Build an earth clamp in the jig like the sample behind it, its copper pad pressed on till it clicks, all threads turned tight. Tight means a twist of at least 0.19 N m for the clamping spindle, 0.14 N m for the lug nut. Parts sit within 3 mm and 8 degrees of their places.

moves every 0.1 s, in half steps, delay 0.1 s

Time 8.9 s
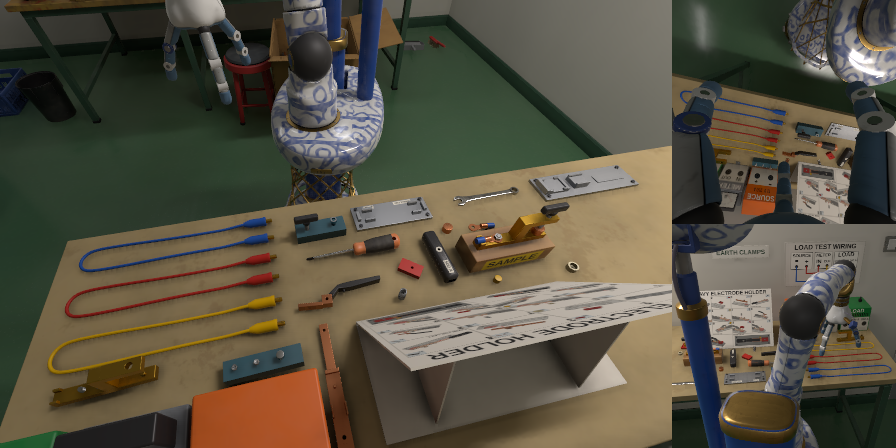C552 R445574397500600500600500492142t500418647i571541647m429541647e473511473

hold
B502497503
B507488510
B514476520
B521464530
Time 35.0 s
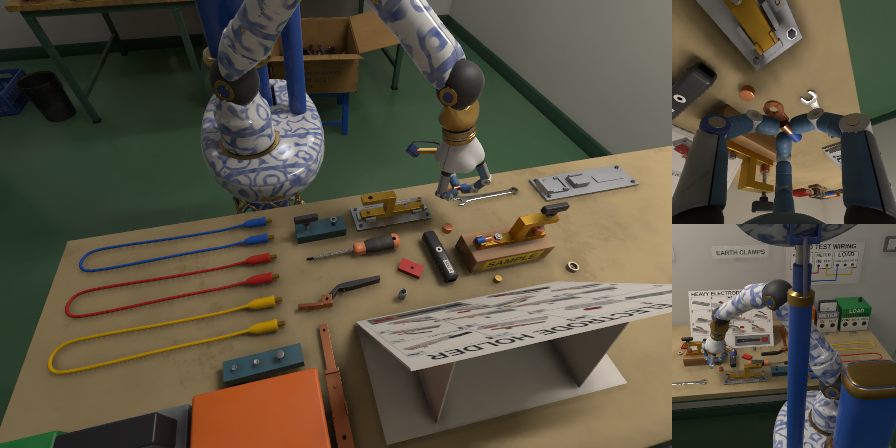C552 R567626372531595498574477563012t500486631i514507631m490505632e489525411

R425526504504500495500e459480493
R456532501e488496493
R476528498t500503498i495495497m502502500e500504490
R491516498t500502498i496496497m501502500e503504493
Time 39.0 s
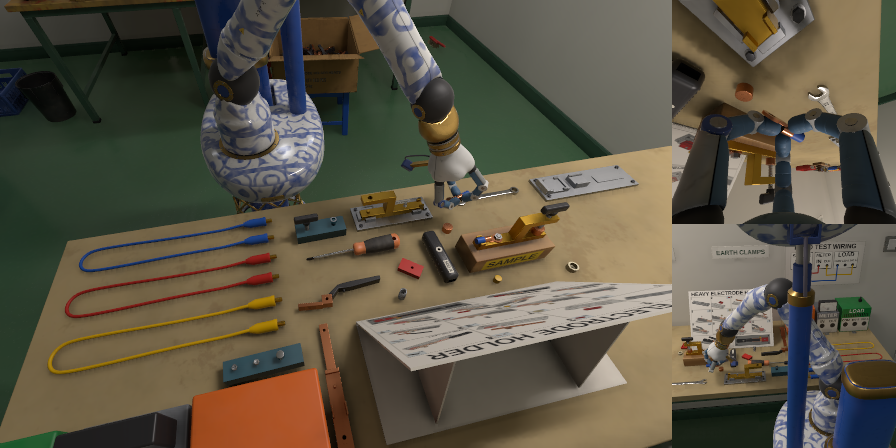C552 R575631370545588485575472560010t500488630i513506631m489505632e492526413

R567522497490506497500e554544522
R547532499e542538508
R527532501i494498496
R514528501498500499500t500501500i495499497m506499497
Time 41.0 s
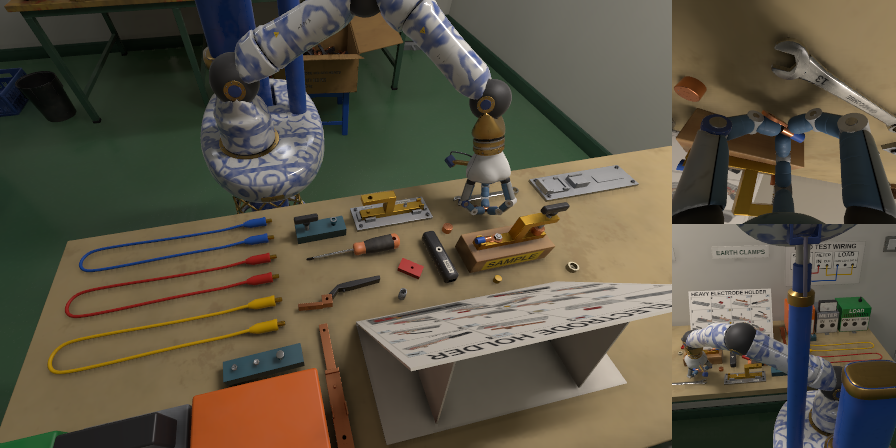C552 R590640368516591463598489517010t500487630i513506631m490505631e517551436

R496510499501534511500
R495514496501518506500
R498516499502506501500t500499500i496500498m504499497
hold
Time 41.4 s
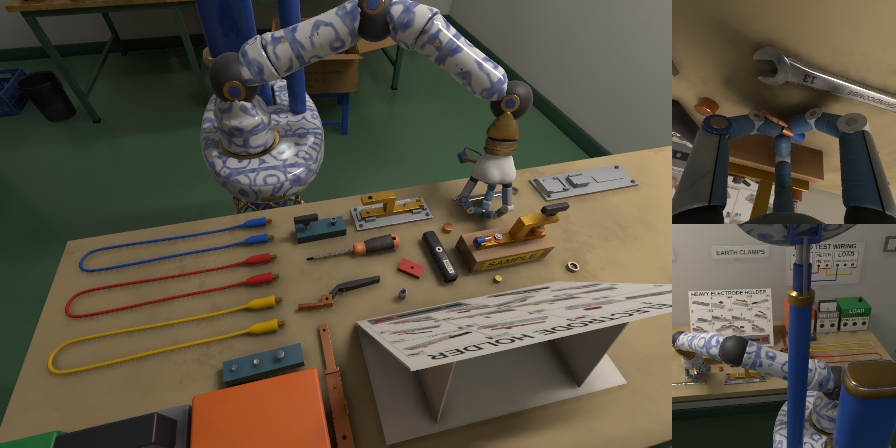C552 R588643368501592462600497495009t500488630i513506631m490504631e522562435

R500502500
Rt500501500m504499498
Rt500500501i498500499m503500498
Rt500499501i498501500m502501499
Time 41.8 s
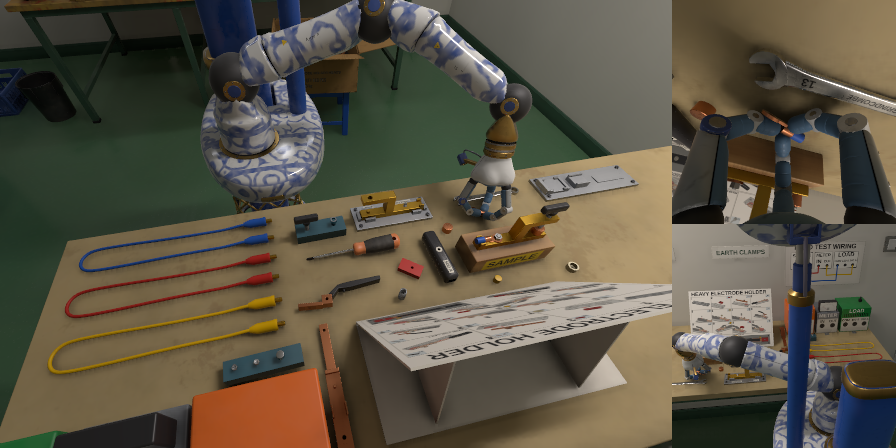C552 R589644368501593462600497495010t500487631i513506631m489504631e522563435

Ri498500499m503500498
Rt500500499i497500499
Rt500498500i499501499m500501499
Rt500494501i503503501m495504501
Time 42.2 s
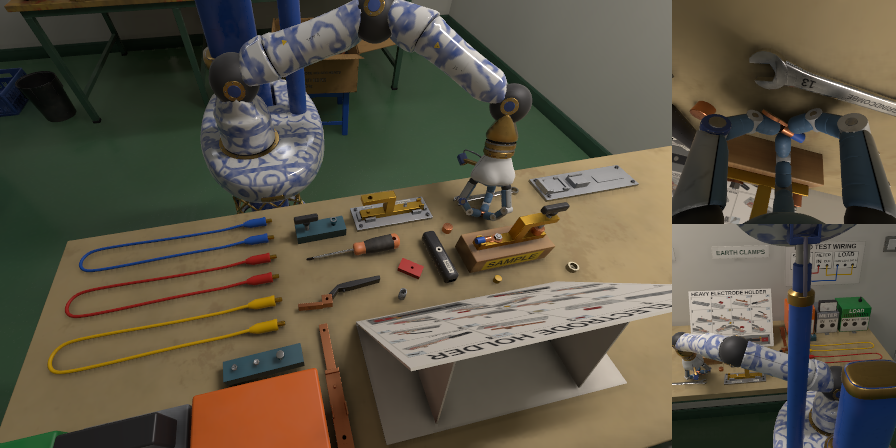C552 R589644368501593462600497495011t500487631i513506631m489505632e522563435

Rt500491502i506505501m491506501
Ri507505501m491506501
Ri506504501m494504501
Ri505503501m498502500
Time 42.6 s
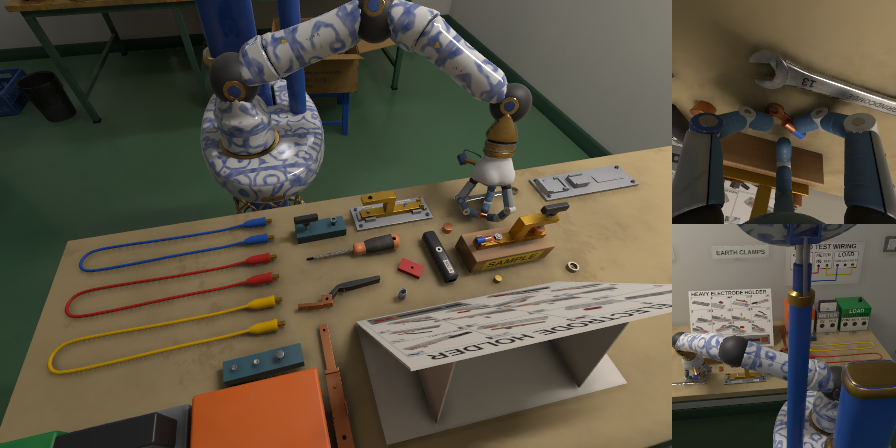C552 R588644368501593462600497495027t500478633i518511632m481511632e522563435

Rt500499500
R500500500
R500492500i503501501
R500480500
R500472503500494500500i500500501
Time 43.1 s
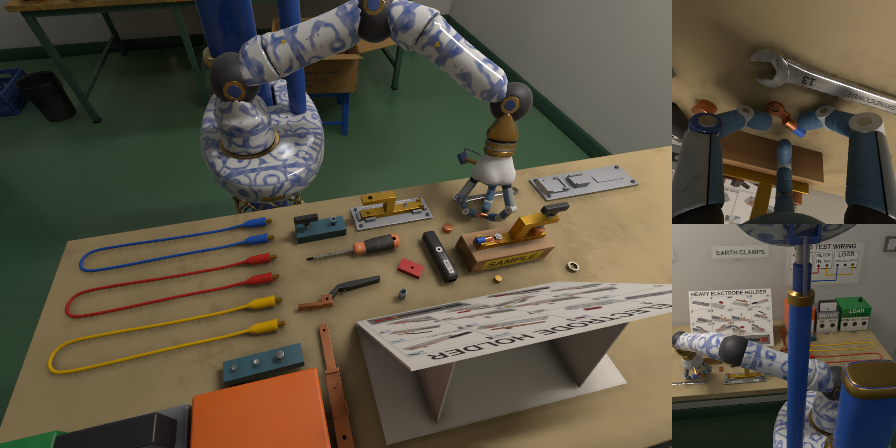C552 R589642368501593462600497495031t500477633i522513633m480512632e522563435

R501472506504484501500i498499500e492480501
R501478506510462503500
R500486503519436505500
R500492500524420509500
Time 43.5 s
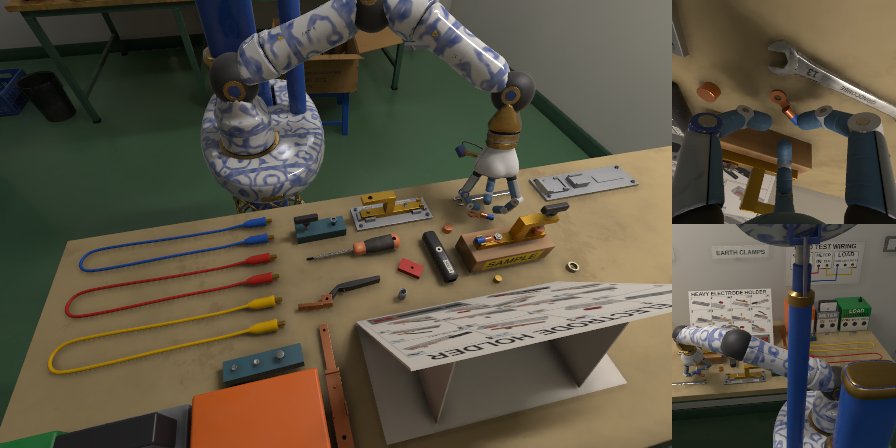C552 R589637369507594468599498515031t500477633i521512633m480512632e520558434

R500494500523414513500
R503492502520410516500e491492428
R503492502519410518500e501514434
R503494502516416518500
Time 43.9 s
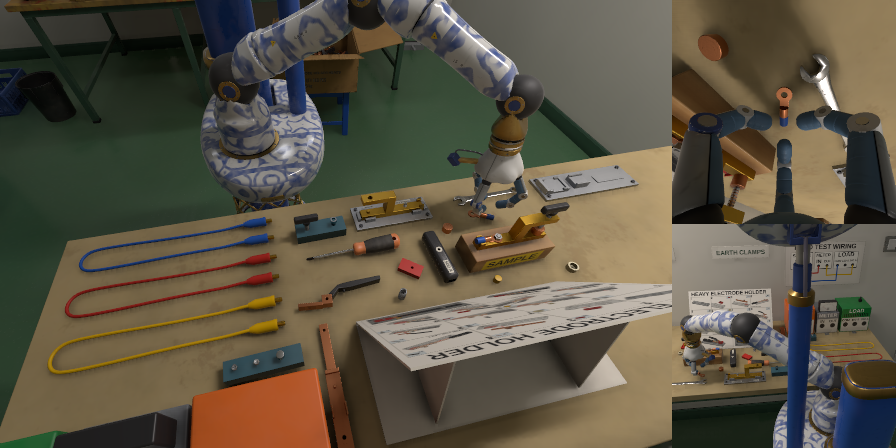C552 R589636370511599489571500571030t500477633i520512633m480512632e516551420

R503496502512426520500
R502496504506448515500
R502498504504468508500
R500498503502484504500
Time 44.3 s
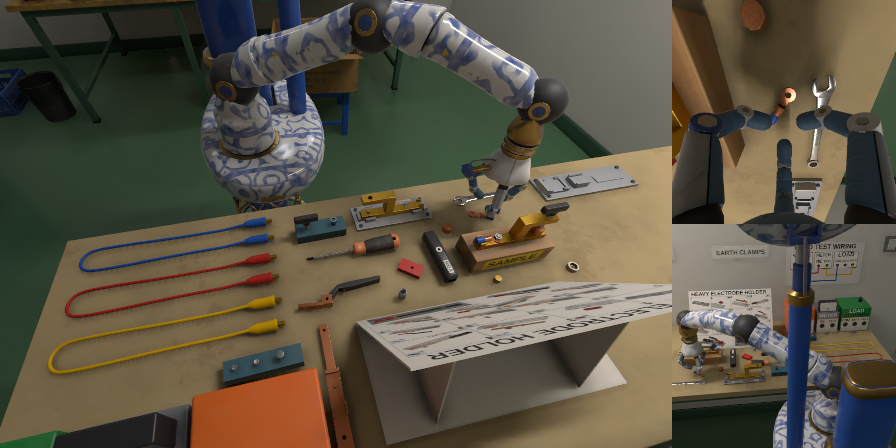C552 R590635371501600499529500596030t500477633i520512633m480512632e519558410

hold
hold
hold
hold
R501508498500502500500
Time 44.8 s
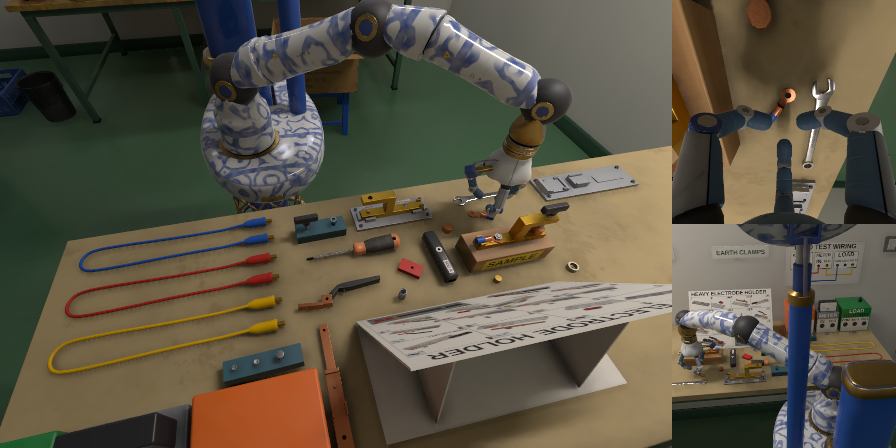C552 R590635371500600500527500596030t500477633i520512633m480512632e519559409

R502516497500506500500
R501528496500512500500
R502532494500516500500
R501532496500512500500
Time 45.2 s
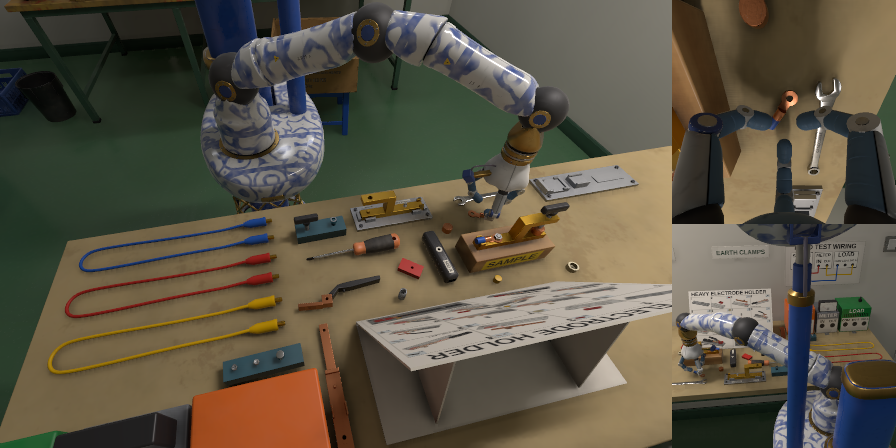C552 R590639371500600500533500595030t500477633i520512633m480512632e519561409

R500528497
R498522499
R500518500
R500512500
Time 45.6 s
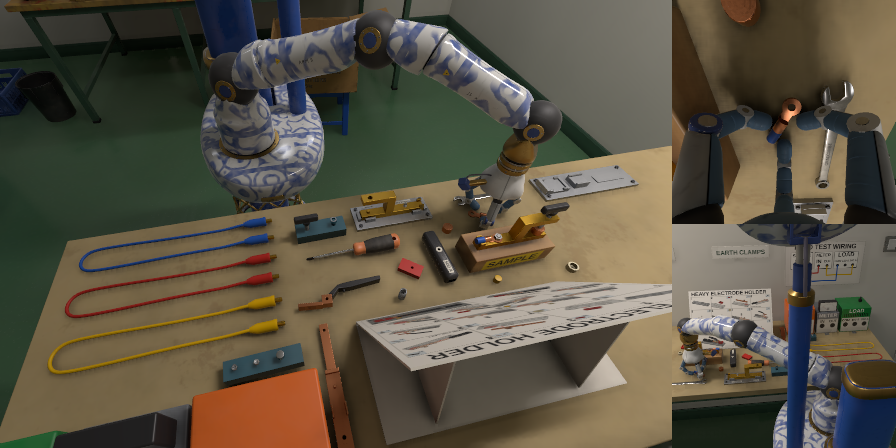C552 R590645370500600500536500593030t500477633i520512633m480512632e521564408

hold
hold
Rt500504500i496498500m503498500
hold
Rt500504500
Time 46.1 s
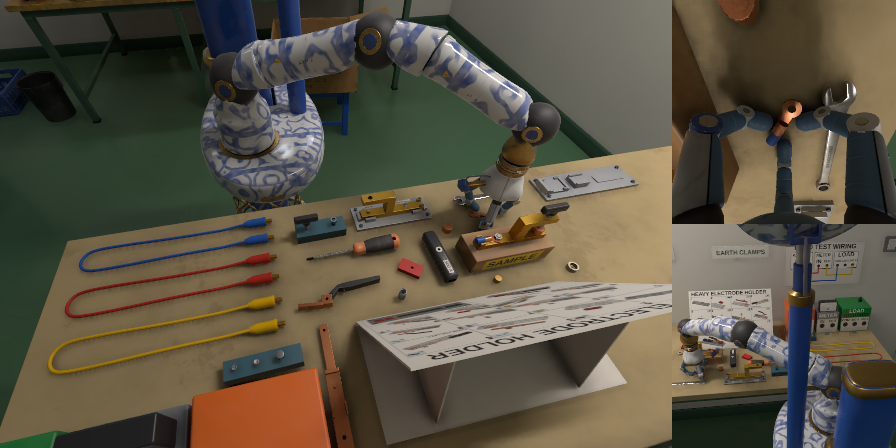C552 R590645370500600500536500593027t500479632i519511632m482511632e521564408

Rt500503501i497498501m503498501
Rt500503501i497498501m503498501
Rt500503501i497498501m503498501
Rt500504500i496498500m504498500
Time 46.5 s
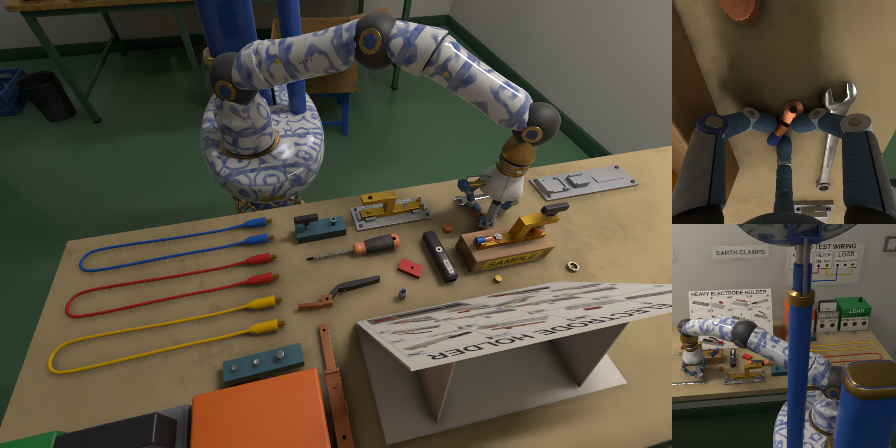C552 R590645370500600500536500593019t500483633i515509632m485509632e521564408

Rt500499500i496497500m502499500
Ri496497500m499500500
Ri496497500
Rt500501500i500499500m500499500
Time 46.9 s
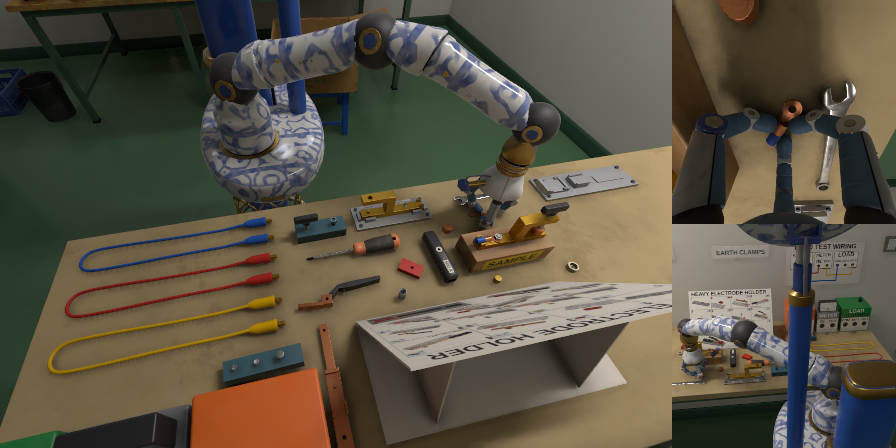C552 R590645370500600500536500593015t500482633i512507633m486508632e521564408

Rt500503498i498498498m504498498
Rt500504498i497498497m505497497
hold
R500500500i497497498m502498499
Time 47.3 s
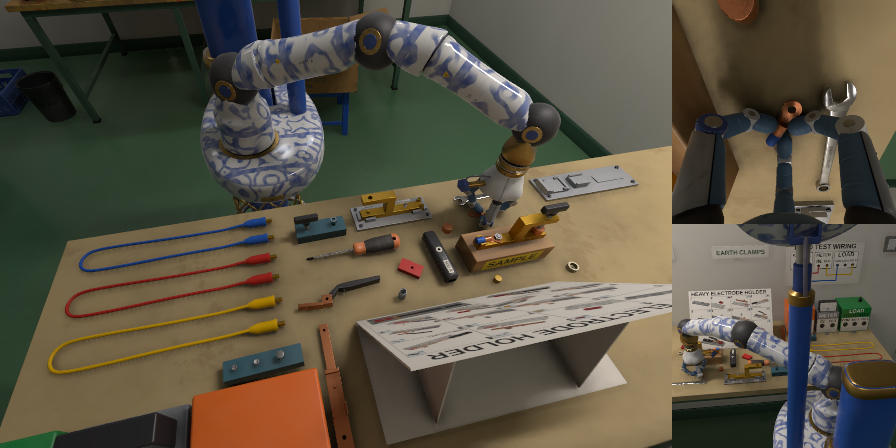C552 R590646370500600500536500593013t500483632i511507631m489507631e521565408

R500494500
R500488500
R500482500
R500478500
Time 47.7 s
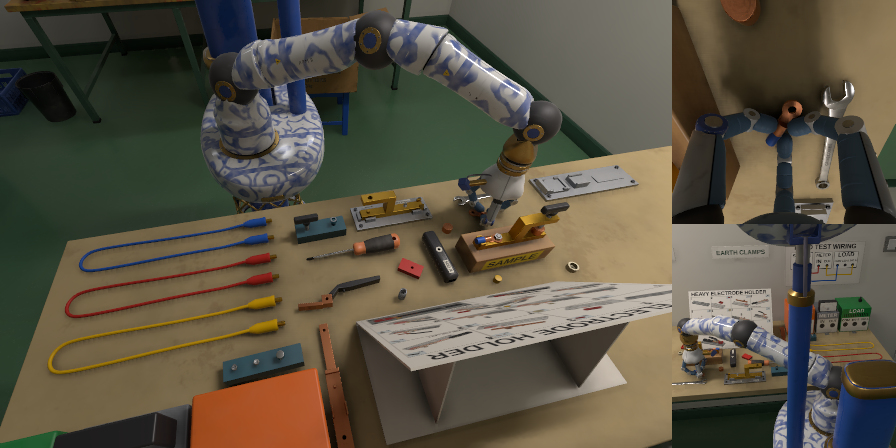C552 R590644370500600500536500593012t500483632i510507632m489507631e521564408

R500476500
R500476500i499496499
R500478500
R500484500
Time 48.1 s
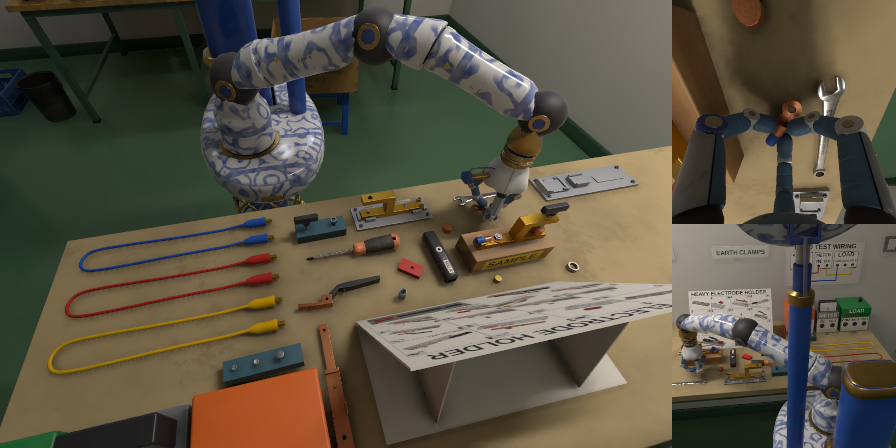C552 R590639370500600500536500593012t500483632i510507632m489507631e520562408

R498490499
hold
R500498500
hold
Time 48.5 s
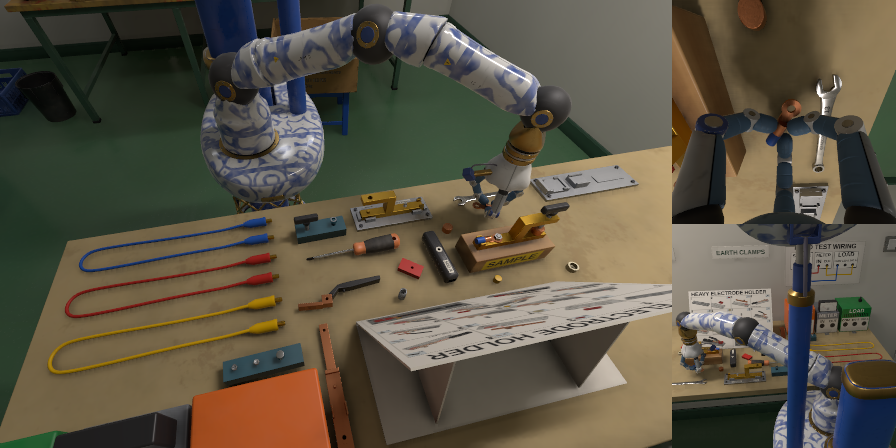C552 R590638370500600500536500593012t500483632i510507632m489507631e519562408

Rt500504498i499496498m500498500
hold
R496492502
R490480503
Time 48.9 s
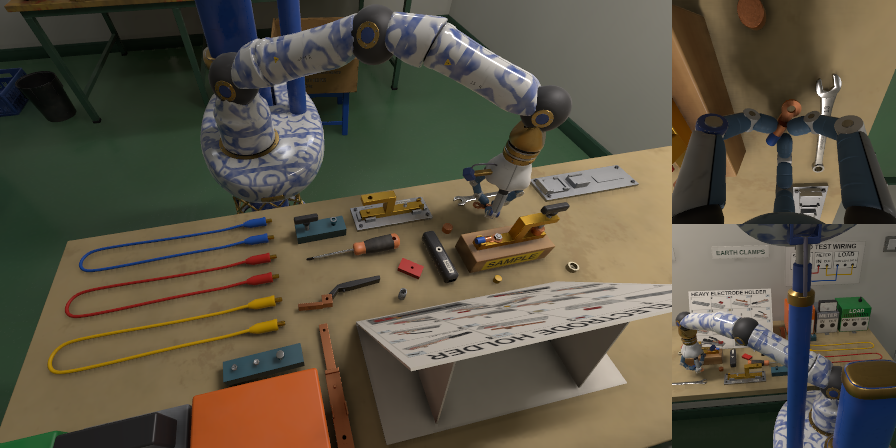C552 R590637370500600500536500593012t500483632i510507632m489507632e519561408

R478464505e486460517
R458450508501496498500e472434529
R433452510501482493500e446400536
R404468511498462483500
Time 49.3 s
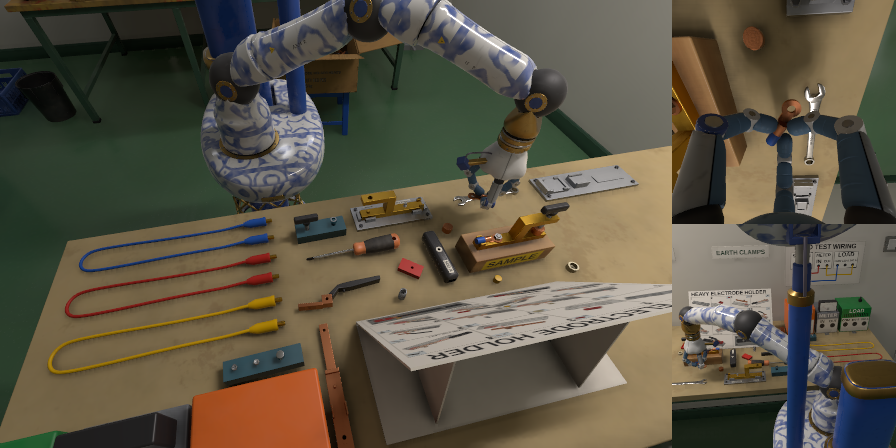C552 R584630371502600500534499594012t500483632i510507632m489507632e516553412

R386486514499444479500
R379496516502436476500
R386506514505442478500
R403516509504460485500
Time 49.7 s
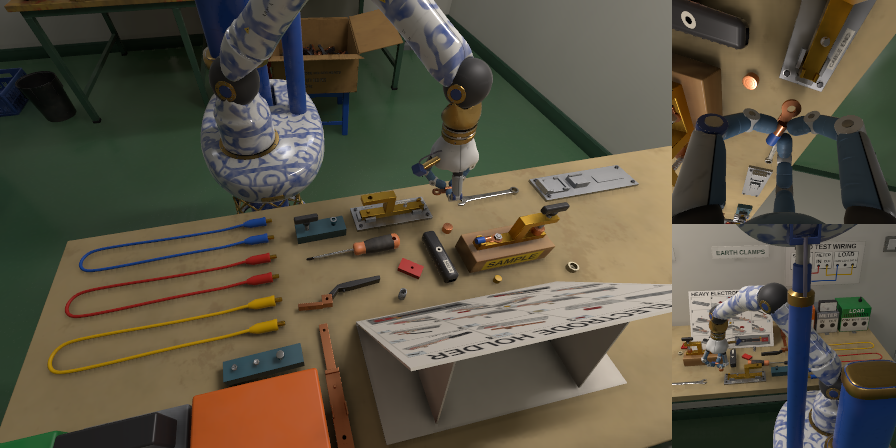C552 R562627374519598504494497600012t500483632i510507632m489507632e495528414

R431526503502480494500
R459528500
R480524499502498501500m500497499
hold
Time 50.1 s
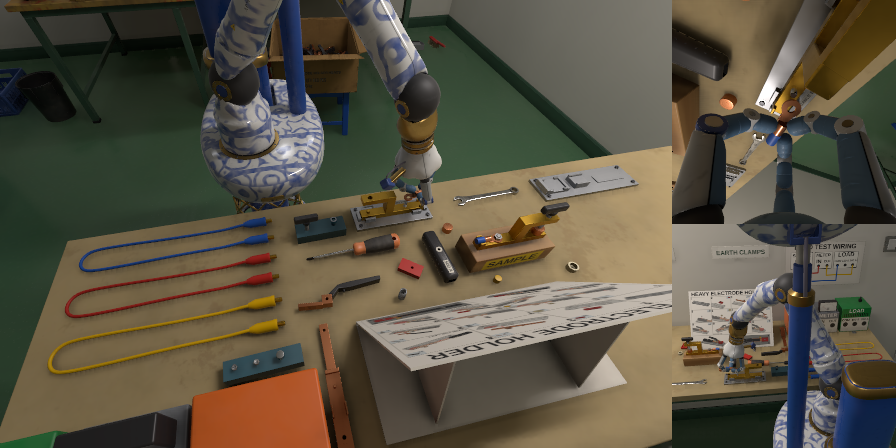C552 R549632375523597507480497598012t500483632i510507632m489507632e484521411

R497504500
hold
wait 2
R498504499501498498500
R498510499501496496500e502502497
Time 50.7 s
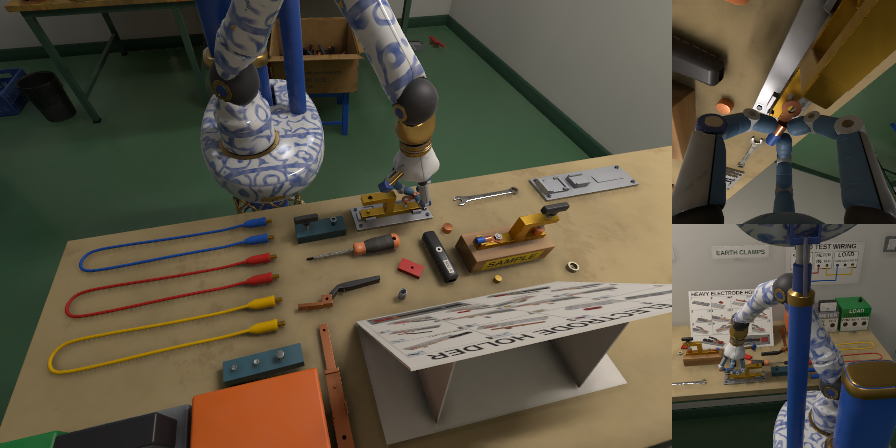C552 R549633375523597508480497598012t500483632i510507632m489507632e484522410

R498510499
R500508500
R502506501
R502506501
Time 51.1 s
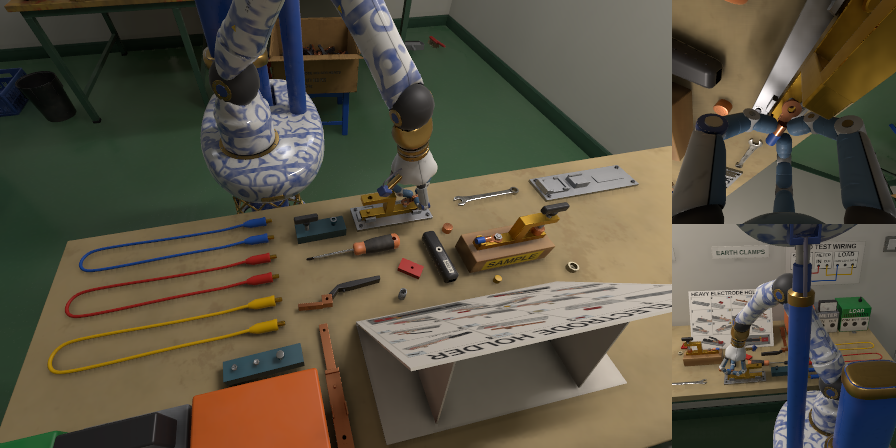C552 R548635375524597509478497598012t500483632i510507632m489507632e485522409

R500504503
R500504500
hold
hold
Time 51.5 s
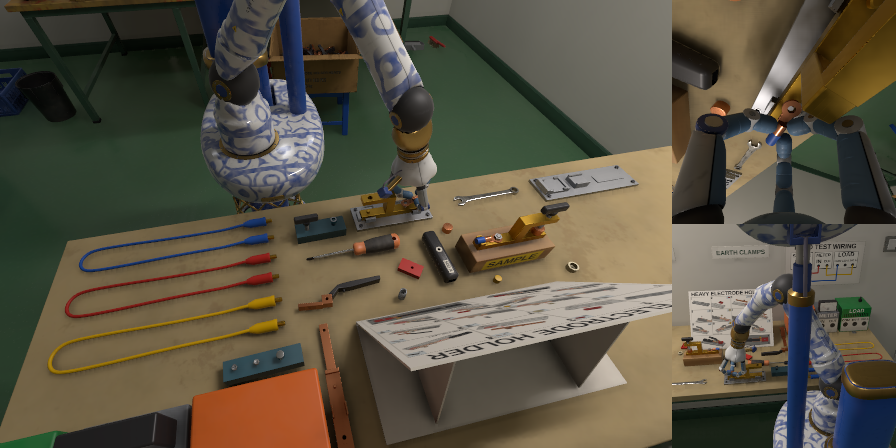C552 R549636375524597509478497598012t500483632i510507632m489507632e486523409

hold
R498504499
R498508499
R500510500
R499510502
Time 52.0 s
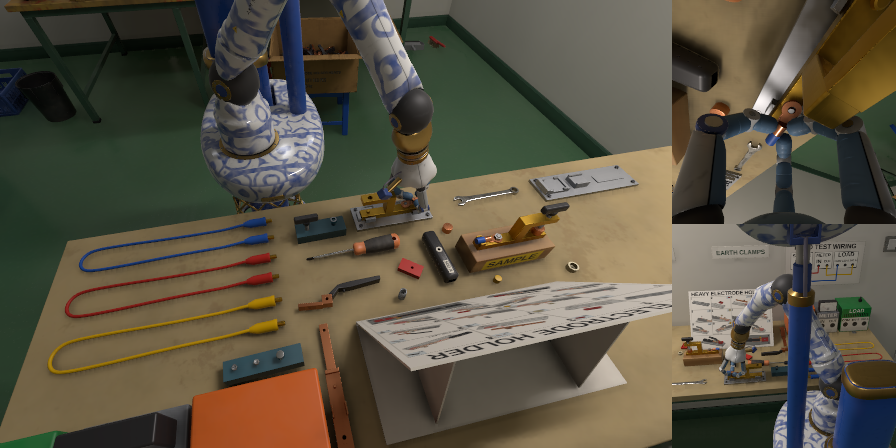C552 R549637375524597509478497598012t500483632i510507632m489507632e486523409

R497508500
R498506499
hold
hold
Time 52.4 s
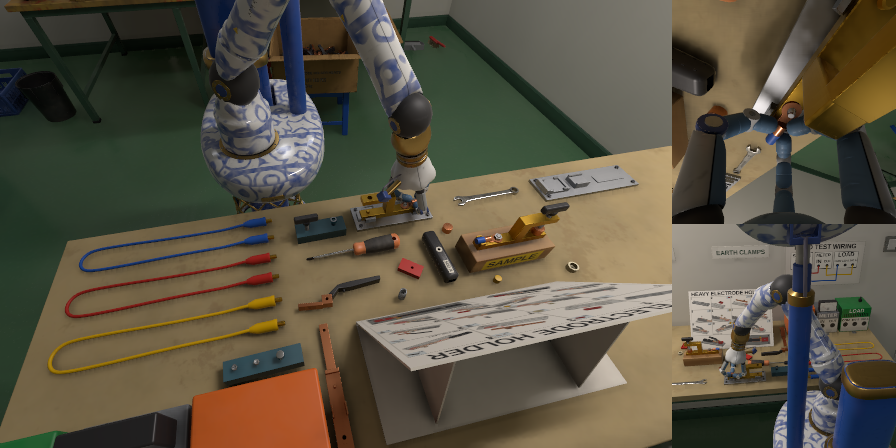C552 R549639375524597509478497598012t500483632i510507632m489506631e487524408

Rt500503499i500497499m500498500
Rt500501500i500499500m500499500
Rt500499500i501500500m499500500
Rt500499500i501501500m499501500
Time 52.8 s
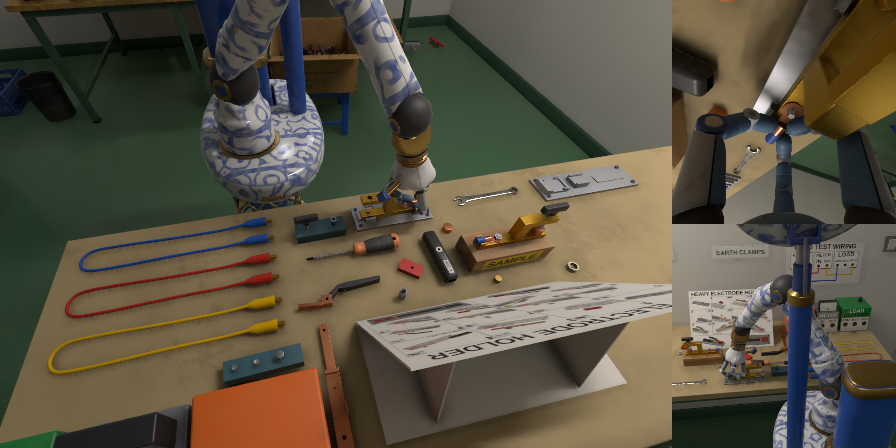C552 R549639375524597509478497598012t500483632i510507632m489506631e487524408

Rt500498499i502501500m498501500
Rt500498499i503501500m497502500
Rt500495500i506503500m494504501
Rt500497500i507503500m493504501
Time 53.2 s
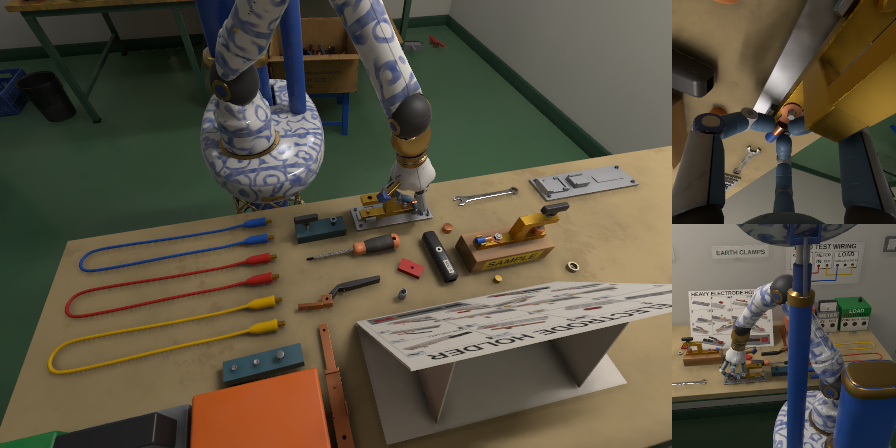C552 R549639375524597509479497598016t500481632i511508632m487507631e487524408

Rt500499501i506503501m492504502
Rm496502501
R500498500m499500501
R500488500m501500500
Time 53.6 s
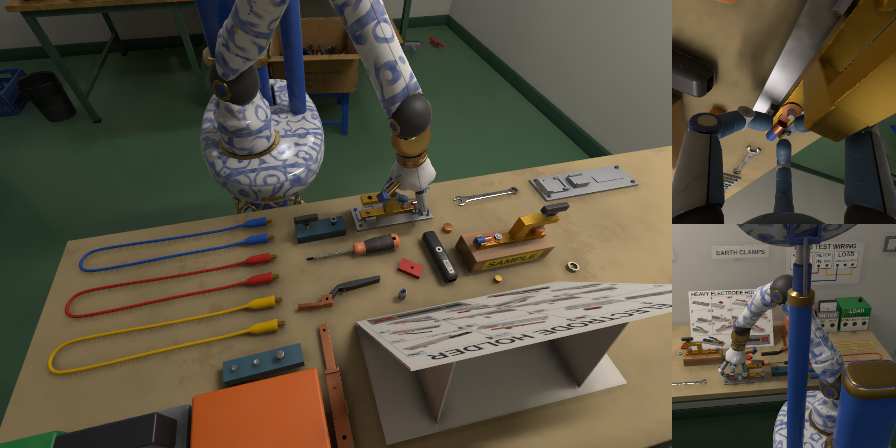C552 R549639375524597509479497598028t500478633i518511632m480511632e487524408

R500478500
R500464500500500503500m501500500
R502454501498500509500
R503450502491500524500
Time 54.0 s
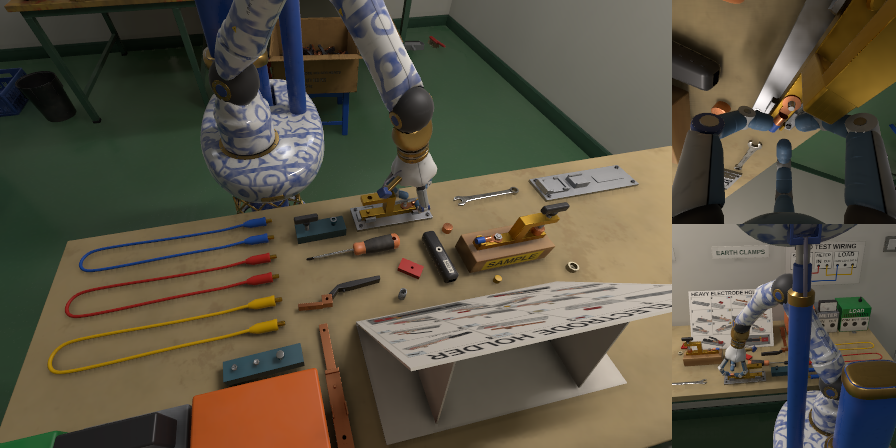C552 R549635375524597509479496598028t500478633i519511632m480511632e485522409

R506454502486500537500
R506462499487500533500
R503474500491500521500
R500486500
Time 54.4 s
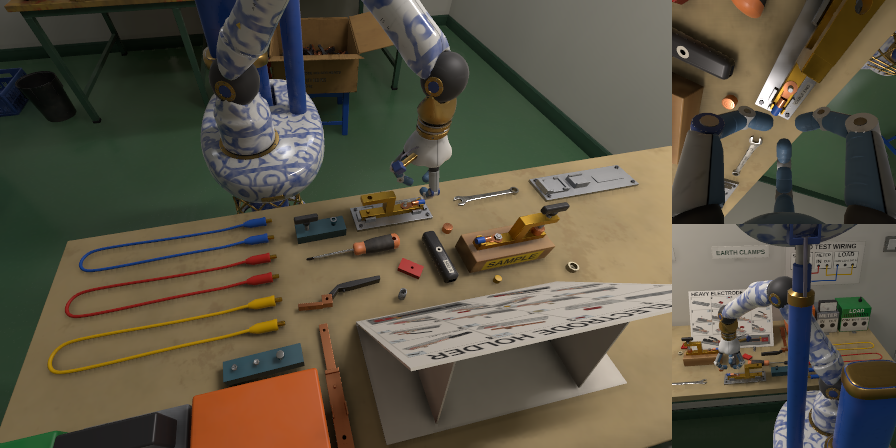C552 R549625375504600501479500598028t500478633i519511632m481511633e488523415

hold
R500500500502500501500
hold
hold
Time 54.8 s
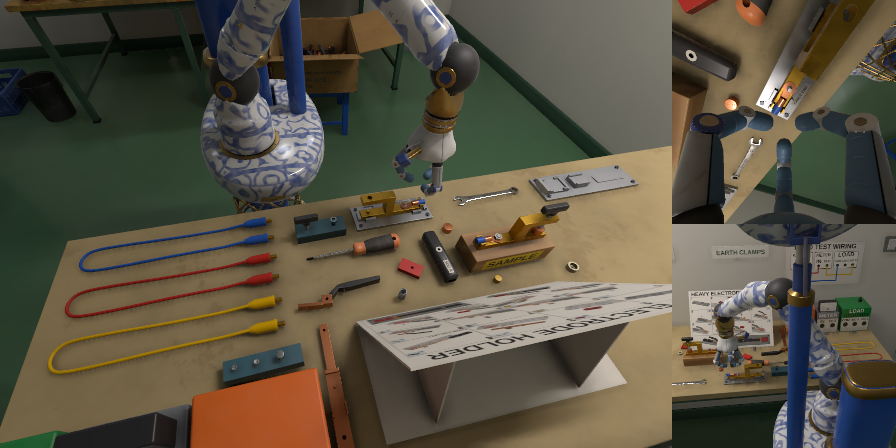C552 R549623375500600500479500598028t500478633i519511632m481511633e489523416

Rt500499500
Rt500493506i507503506m494503506
Rt500474515i522512515m478512515
Rt500457515i537521516m463521516
Rt500450507i544525508m456525508
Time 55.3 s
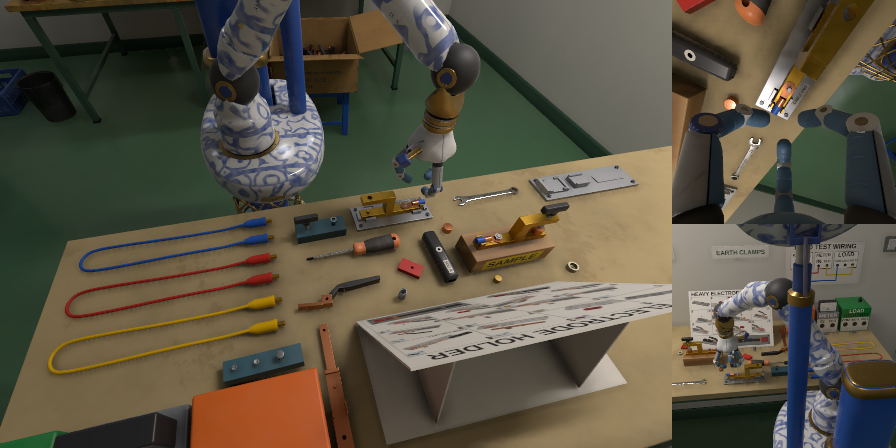C552 R549624375500600500479500598044t500470640i526515639m474515639e489524416

Rt500464499
Rt500481497i518511497m482511497
hold
Ri503502499
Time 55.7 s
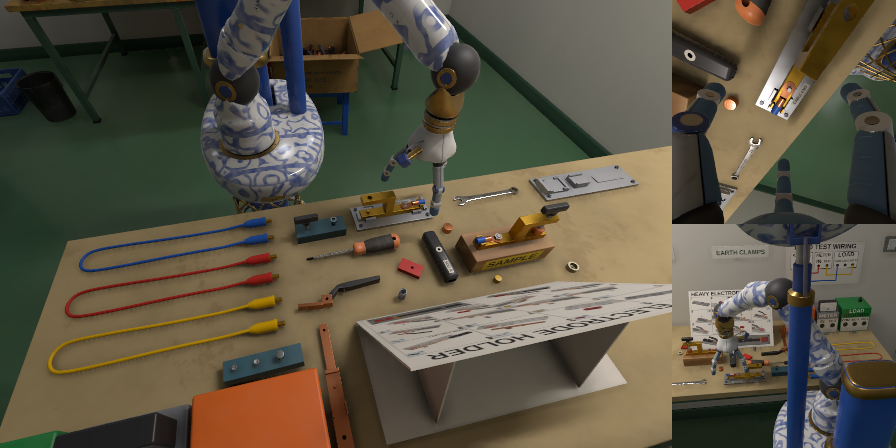C552 R549624375500600500479500598142t500420647i568539648m432539648e489524416

hold
Rt500502500i500499499m500500499
R498490499t500512500i494497499m505497499e499498507
R497480498t500513500i490494500m510494500
